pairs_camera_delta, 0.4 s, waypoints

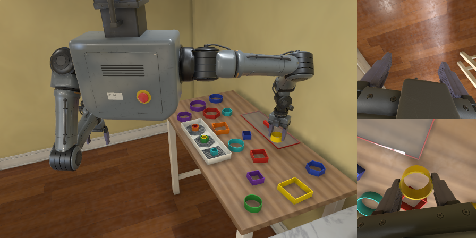R 507 86 1377, 5 86 51, 76 30 -58, 57. L -417 115 1386, 5 86 51, 99 3 -14, 94. Base. Camera 1753, -5 -86 -51

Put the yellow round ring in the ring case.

R: position x=-133 y=-29 z=+68 rotation rx=+0.0 ry=+0.0 rz=+0.1 grip=-4 | L: position x=+0 y=+0 z=+0 | base forward=+0 left=+0 turn_left=+0.0
